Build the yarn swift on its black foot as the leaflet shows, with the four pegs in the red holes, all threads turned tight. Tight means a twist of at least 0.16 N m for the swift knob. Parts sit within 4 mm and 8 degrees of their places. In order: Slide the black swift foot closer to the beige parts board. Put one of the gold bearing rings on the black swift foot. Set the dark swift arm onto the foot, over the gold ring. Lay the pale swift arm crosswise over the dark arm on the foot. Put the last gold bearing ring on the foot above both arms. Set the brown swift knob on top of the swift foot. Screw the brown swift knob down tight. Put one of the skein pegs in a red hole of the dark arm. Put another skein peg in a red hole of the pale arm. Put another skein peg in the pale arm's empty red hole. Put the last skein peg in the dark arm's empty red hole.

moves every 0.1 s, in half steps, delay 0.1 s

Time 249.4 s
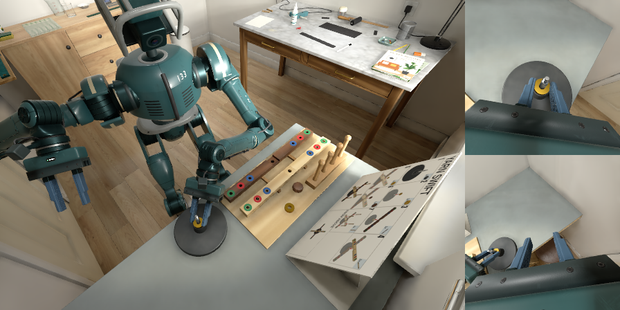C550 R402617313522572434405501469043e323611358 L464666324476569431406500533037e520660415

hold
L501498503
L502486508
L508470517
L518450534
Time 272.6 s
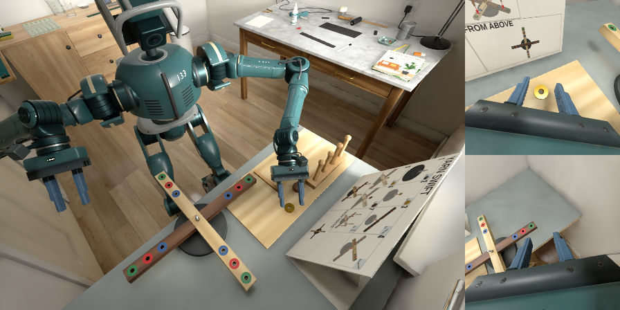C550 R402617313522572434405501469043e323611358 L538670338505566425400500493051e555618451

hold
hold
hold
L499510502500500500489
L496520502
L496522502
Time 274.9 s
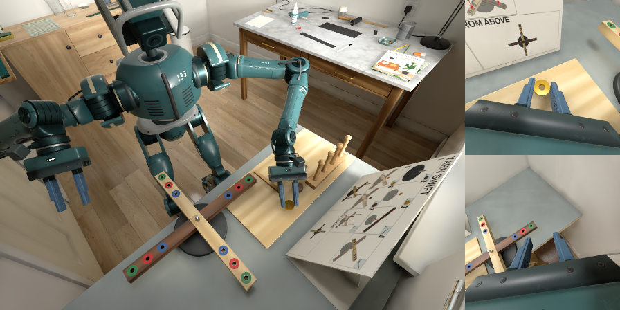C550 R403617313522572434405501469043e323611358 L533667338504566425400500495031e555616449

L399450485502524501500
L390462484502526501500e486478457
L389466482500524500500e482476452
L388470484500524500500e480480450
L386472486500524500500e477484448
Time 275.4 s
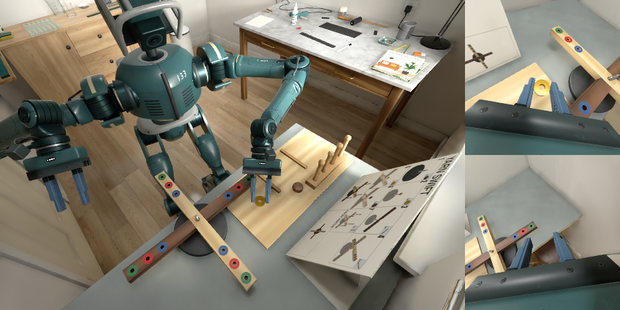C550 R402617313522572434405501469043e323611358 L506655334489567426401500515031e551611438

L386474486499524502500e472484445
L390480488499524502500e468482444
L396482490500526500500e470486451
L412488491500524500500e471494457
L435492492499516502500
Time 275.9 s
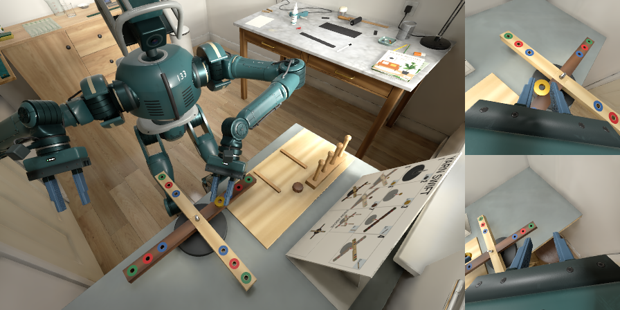C550 R402617313522572434405501469043e323611358 L477650331472567431407500537031e543607424

L456496494
L475500498
L484502499
L493504500
L498504499
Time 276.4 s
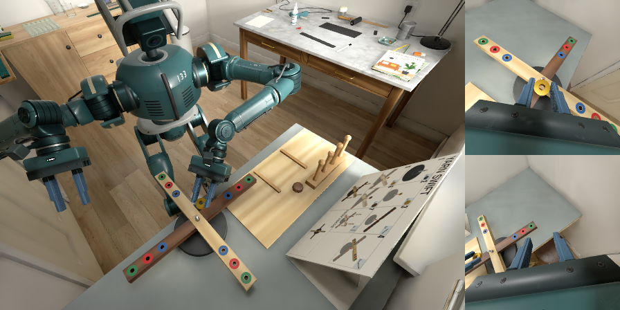C550 R403617313522572434405501469043e323611358 L468649331468566432409499542031e540607420

hold
hold
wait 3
L495502489
L487504479
L483506472
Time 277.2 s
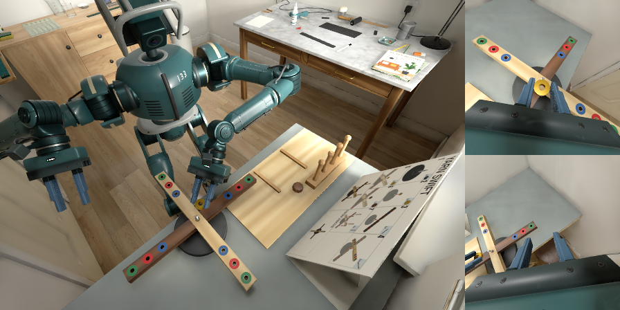C550 R403617313522571434405501469043e323611358 L467650329468566432409499542031e538608418

L484506470
L490508479
L495510489
L499512497
L500514500
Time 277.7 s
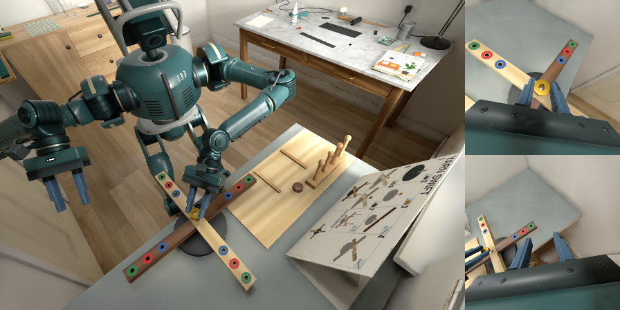C550 R402617313522572434405501469043e323611358 L464652324468566432409500542031e535610414

L500520500
L500526500
L500528500e498510496
L500526500e498508496
L500514500
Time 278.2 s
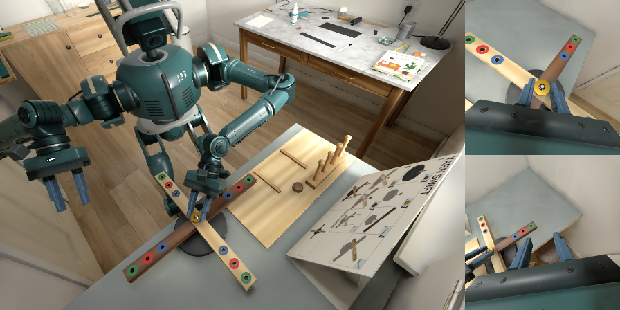C550 R403617313522571434405501469043e323611358 L464658324468566432409500542031e535612414

hold
hold
hold
L500500500501500498515
hold
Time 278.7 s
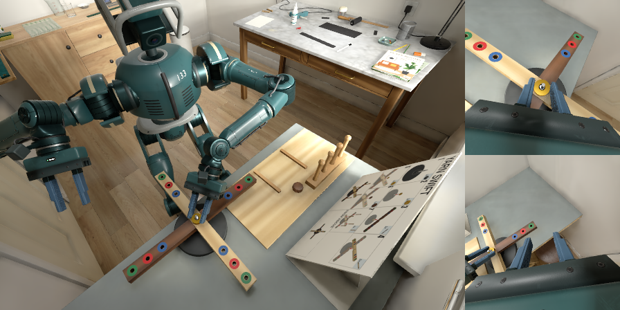C550 R402617313522572434405501469043e323611358 L464660324469566432409500542036e535613413

hold
hold
L502492504
L507478512
L518462524
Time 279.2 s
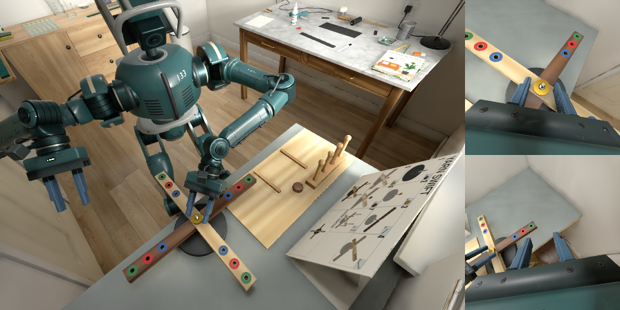C550 R402617313522572434405501469043e323611358 L465658325469566432409500542046e536611414

L532446539
L557452544500494500512
L585476543500482500500e545484569
L602500538502474501500e543492572
L606510536502472501500
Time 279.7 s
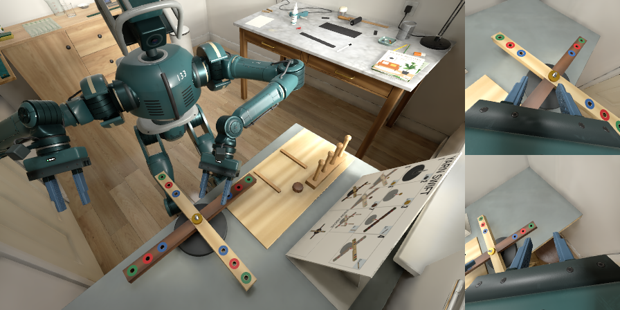C550 R403617313522572434405501469043e323611358 L482650335476566429405500531058e546607430

L609512535500474500500
L606518536501476498500
L605518537501476498500e525512570
L604518539500474500500e521508572
L606520540500474500500
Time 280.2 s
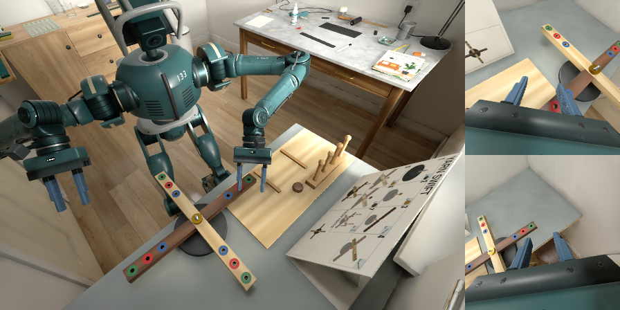C550 R402617313522572434405501469043e323611358 L511654345494567426400500508058e554610449

L605520542501474498500
L602524542503474499500
L603526544502470501500
L595528538500472500500e502508550
Re498494503 L579528529501480498500
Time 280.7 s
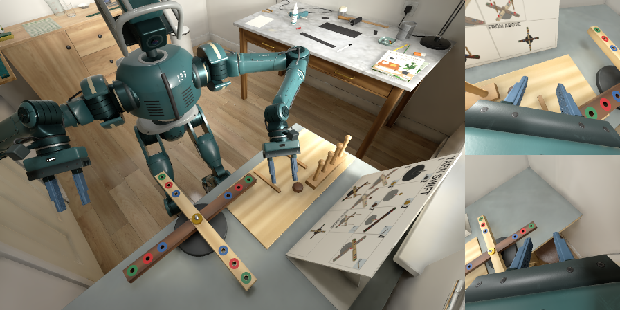C550 R403617313522572434405501469043e323611358 L538660355512567427401500483058e557614466

L559528520501488498500
L537528510
L521524502
L508516496
L502510497
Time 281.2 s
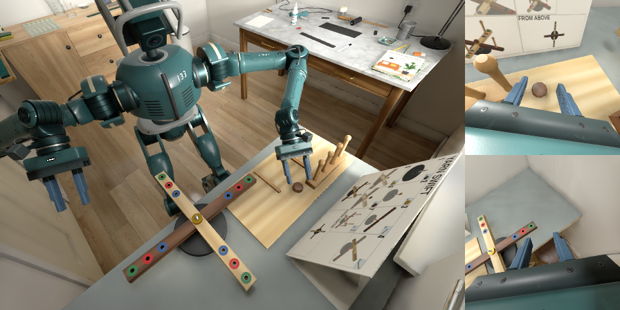C550 R402617313522572434405501469043e323610358 L547666357516567428402500478058e557616469

L499506497
hold
hold
hold
L501514498500500500491
L502528497
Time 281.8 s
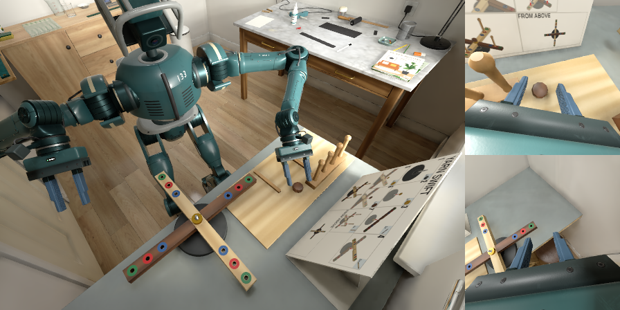C550 R402617313522572434405501469043e323610358 L547667357517567428402500478058e557617469

L501534498
L501530498
L499522497
L501514498
L500508500
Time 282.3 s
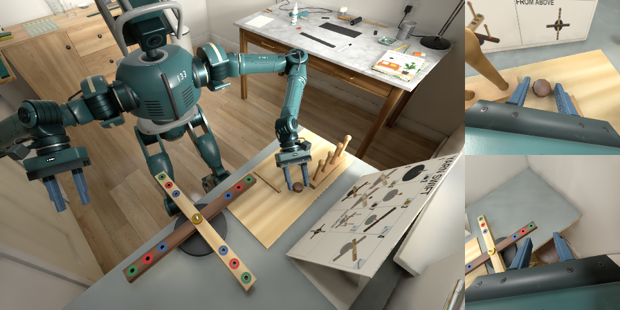C550 R403617313522572434405501469043e323610358 L547675356516567428402500478049e557619467

L500504500
hold
L500502500
L500502500500500500460
L500500500500500500460
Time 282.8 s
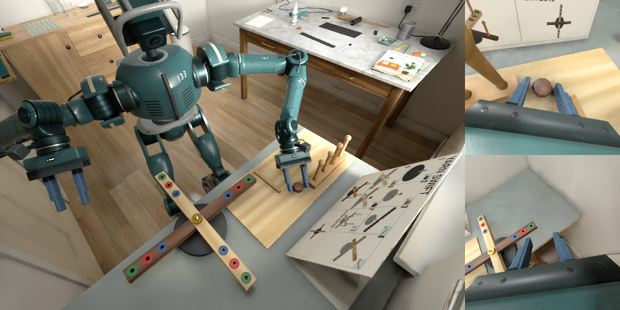C550 R403617313522572434405501469043e323610358 L548676356516567428402500478046e557620467

L500500500500500500460
L500500500500500500462
hold
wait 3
L500484500
L494468498
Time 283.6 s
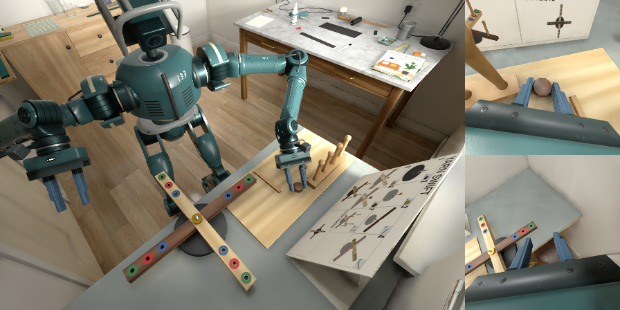C550 R403617313522572434405501469043e323610358 L548675356516567428402500478037e557619467

L474448492
L449438482500502500500
L426442474500510500500e497474462
L412456469500514500500
L405466469500516500500
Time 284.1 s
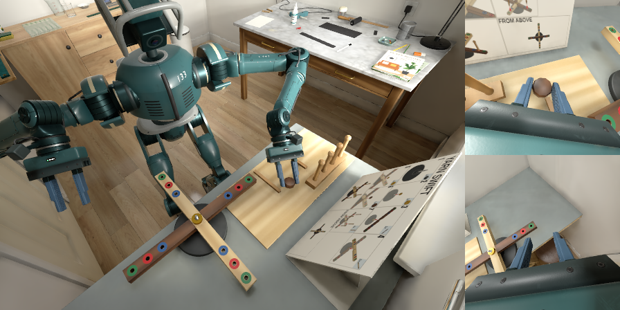C550 R402617313522572434405501469043e323611358 L533661352513567427401501484037e556614460

L403470468499516502500
L402472467499514502500
L400476469500512500500e484480431
L399478470500514500500e479478431
L401480471500514500500e475482430
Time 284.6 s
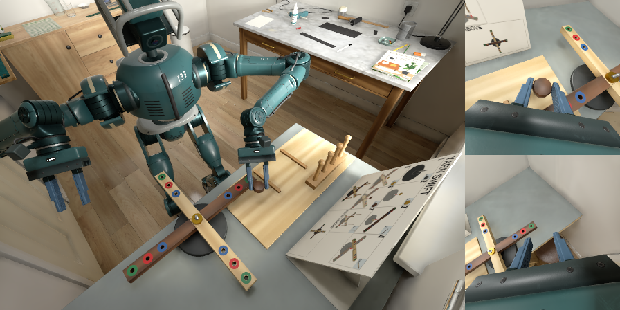C550 R402617313522571434405501469043e323610358 L507654344503567426400500497037e552610443

L399482470500514500500e471484429
L398482472500514500500
L398484472499516502500
L401486474499516502500
L414492478500514500500e460488444
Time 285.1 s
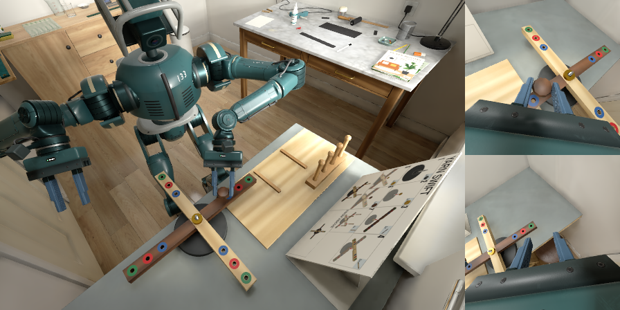C550 R403617313522572434405501469043e323610358 L480650337492567426401500510037e543607424

L426494481500512500500
L449496487
L468500493
L482502495
L488504497
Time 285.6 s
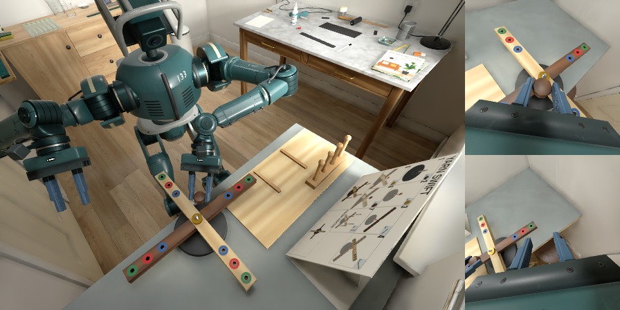C550 R403617313522572434405501469043e323610358 L467649334488567427401500516037e536606416

L497504498
L500504500
hold
hold
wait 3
L497502486
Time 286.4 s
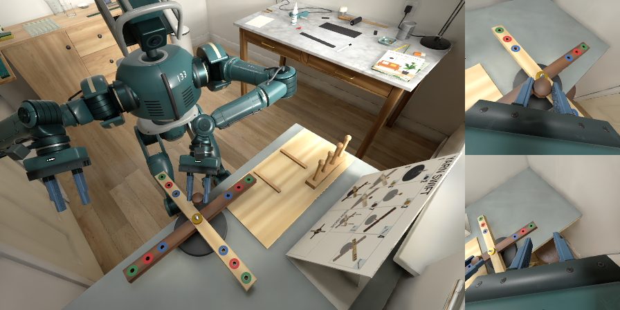C550 R403617313522572434405501469043e323610358 L466650333488567427401500516037e535606415

L496502471
L494504459498500499500
L495504458
L495506468
L498506482
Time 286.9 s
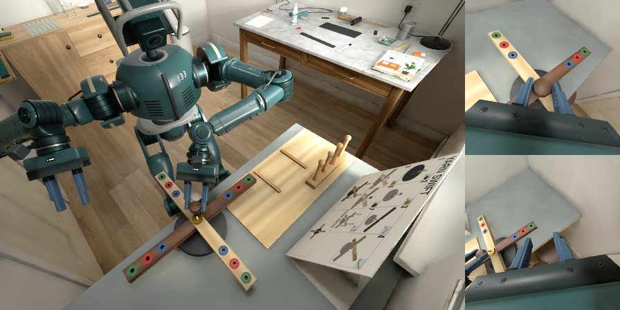C550 R402617313522572434405501469043e323610358 L465651325489567426401501515037e531608410

L498508492
L499510497
L500512500
L500512500
L500514500
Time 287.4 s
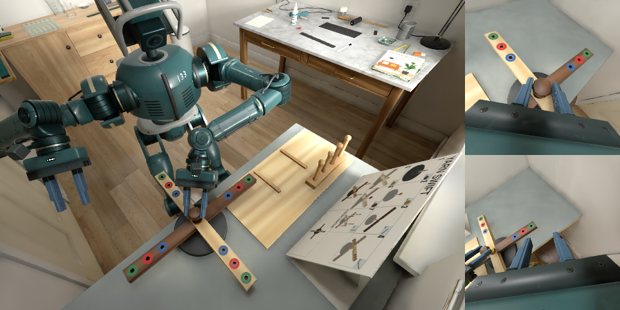C550 R403617313522572434405501469043e323610358 L465653323489567426401501516037e530610410

L500514500
L500510500
Le500498500
hold
hold
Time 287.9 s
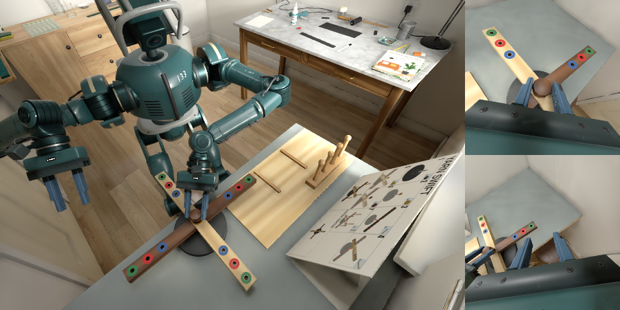C550 R402617313522571434405501469043e323610358 L465655323489567426401501516037e530611409

L500502500498500499511
hold
L500500500
hold
L500500500502500501500
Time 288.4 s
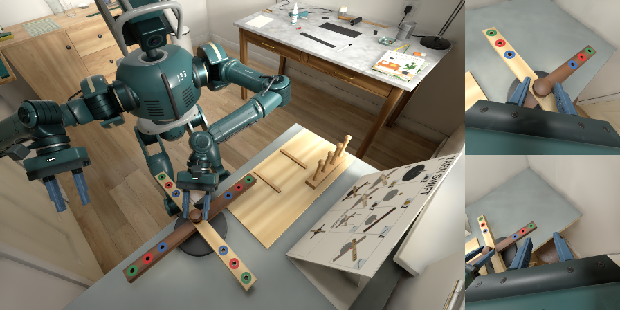C550 R402617313522572434405501469043e323610358 L465656323489566426401501516048e530611409

L500500500504500501500
L500500500510500500500
L500502500521500497500
L500504500529500496500
L499504502532500495500
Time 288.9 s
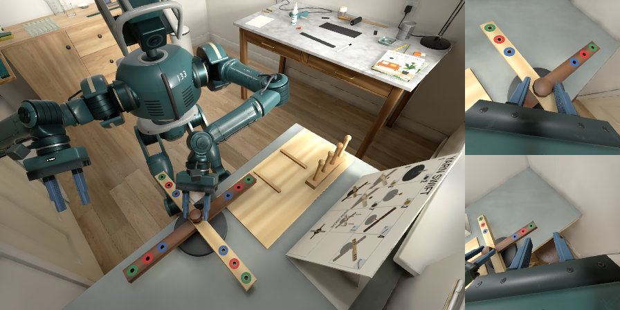C550 R402617313522572434405501469043e323610358 L465656323490576436401500515048e527608407

L499502504534500496500
L499502504535500495500
L501504503535500495500
L501502503535500495500
L499502504535500495500
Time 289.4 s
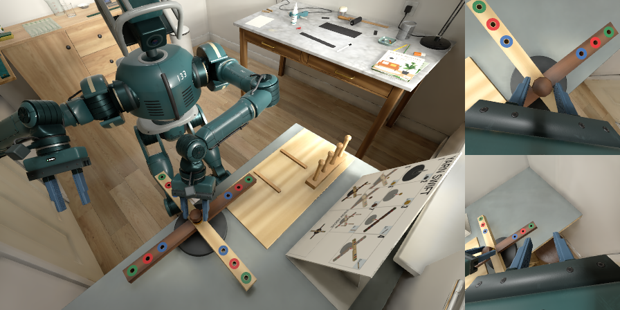C550 R402617313522572434405501469043e323610358 L465657324495593463401500516048e518605401

L499502504535500495500
L499502504534500496500
L499500504531500497500
L501500503527500496500
L501500503519500496500
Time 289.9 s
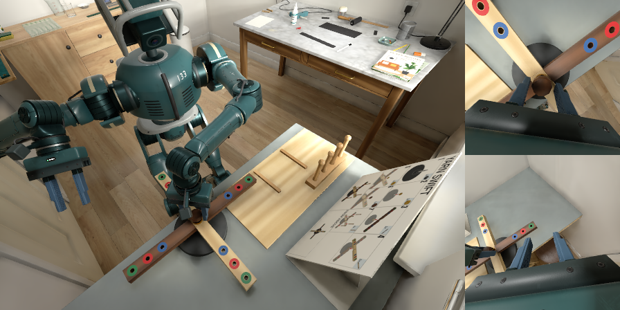C550 R402617313522572434405501469043e323610358 L465657325498600492401500516048e504605394

L501500503513500499500
L499500502508500498500
L500500500
L500500500503500499500
hold
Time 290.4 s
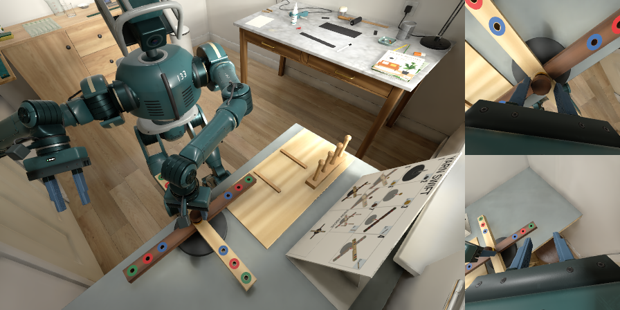C550 R402617313522572434405501469043e323610358 L465657325500600500401500516048e499606393

hold
hold
hold
L502500497501500498497
L503500495501500498481
hold
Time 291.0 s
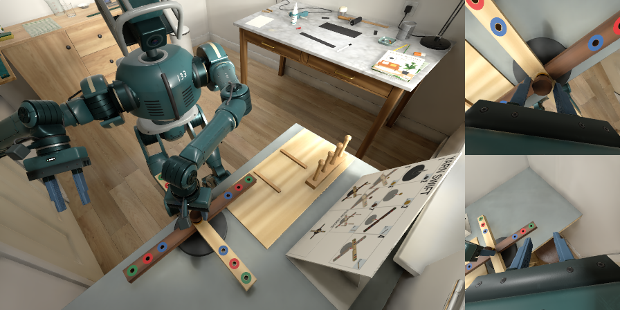C550 R402617313522572434405501469043e323610358 L465657325500600500401500516038e497606393

hold
hold
L501500498500506500500
L501500498500544500500
L501500498499586502500
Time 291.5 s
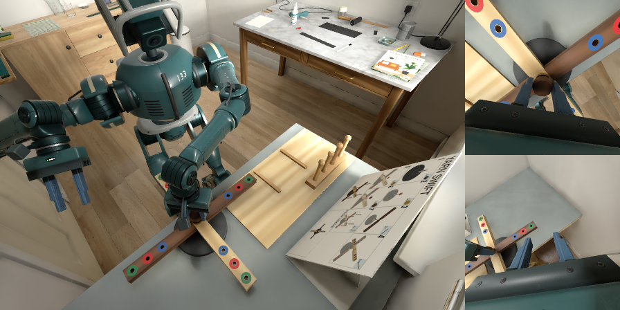C550 R402617313522571434405501469043e323610358 L465657325500600501404500528037e497606392

L501500498499608502500
L500500500498612499500
L500500500498612499500
L500500500500612500500
L500502500500610500500
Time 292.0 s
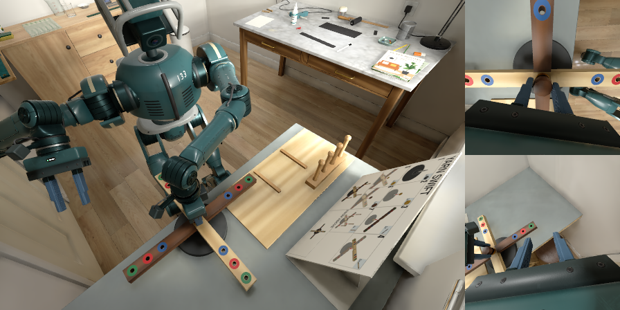C550 R402617313522572434405501469043e323610358 L465657325500600500473500596037e498607392

L500502500500610500500
L500502500500610500500
L500502500500612500500
L500502500500612500500
L500502500500612500500
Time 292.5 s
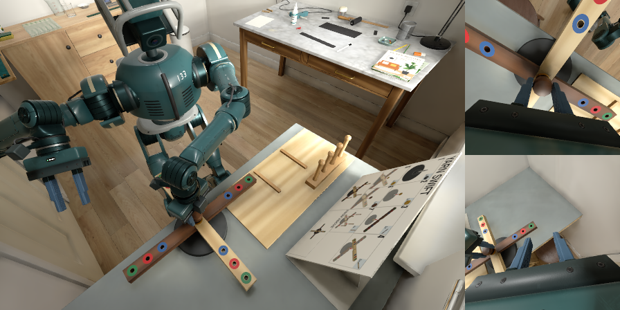C550 R402617313522572434405501469043e323610358 L465657324500600500568500574037e497608392

L500502500500610500500
L500502500500604500500
L500502500500566500500
hold
hold
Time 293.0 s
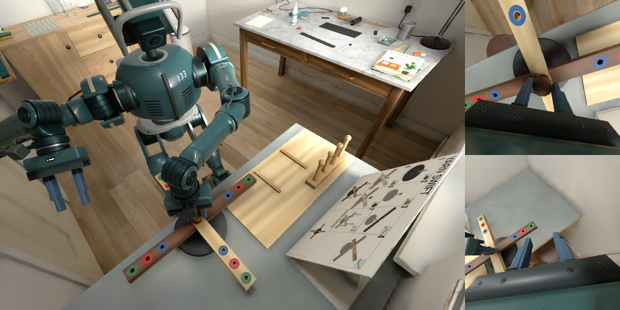C550 R402617313522572434405501469043e323610358 L465657324500600500599500513037e497608392

hold
L500502500499500502510
L500502500499500502509
hold
hold
L500498500500474500500
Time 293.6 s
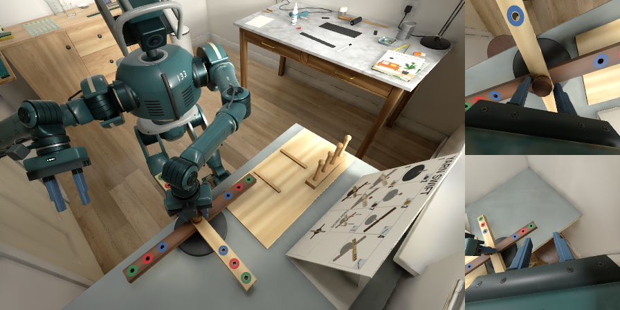C550 R403617313522572434405501469043e323610358 L465657324500600500599500513046e498609392

L500498500500430500500
L500500500500398500500
L500500500500388500500
L500500500500386500500
L500500500500386500500
